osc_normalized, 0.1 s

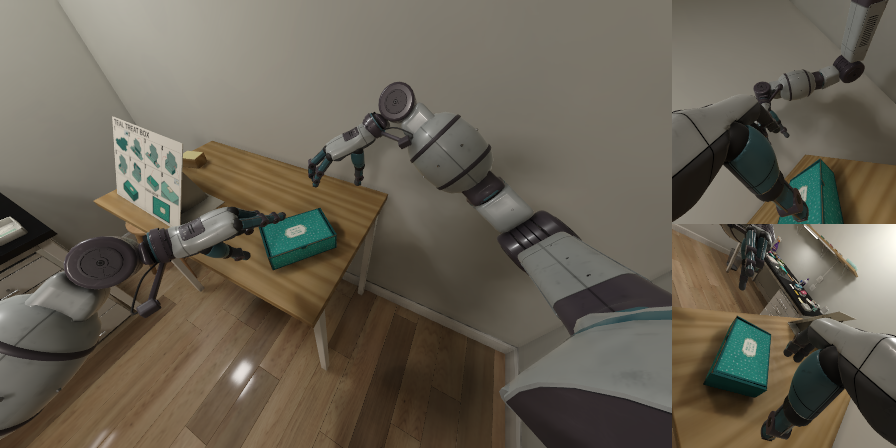R 714 -262 194, 16 10 -98, 24 96 14, 110, tips 21 -7 153, 30 123 155, 6 124 154. L 588 -11 190, 26 -65 -72, 1 74 -67, 82, tips 21 11 152, 21 -127 154, 9 -55 93. Base. Head -24 46. Camera 206 -33 584, 64 -28 -72, -40 -91 0

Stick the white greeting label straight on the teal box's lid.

[0.000, 0.000, 0.000, 0.000, 0.000, 0.000, -0.85, 0.000, 0.000, 0.000, 0.000, 0.000, 0.000, 0.000, 0.000, 0.000, -0.044, 0.040, 0.051, 0.000, 0.000, 0.000, -0.39, 0.000, 0.000, 0.000, 0.000, 0.000, 0.000, 0.000, 0.000, 0.000, 0.000, 0.000, 0.000, 0.000, 0.000]
